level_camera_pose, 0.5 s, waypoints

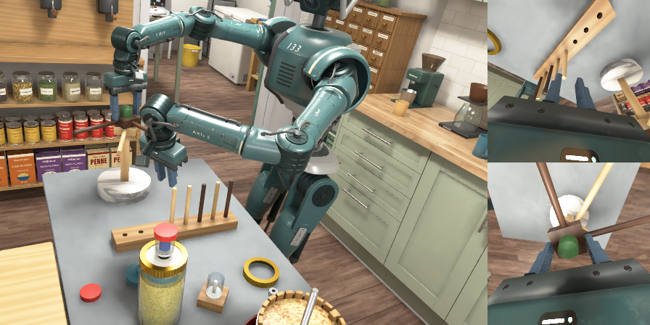R -271 455 1076, 1 100 1, -65 1 -76, 60. L -112 526 868, 12 96 27, -85 -5 53, 27. Base. Camera 1518, 7 46 89, 99 -16 0
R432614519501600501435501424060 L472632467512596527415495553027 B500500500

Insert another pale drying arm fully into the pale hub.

R432613519501600501434501425049 L474637467518594529415500552027
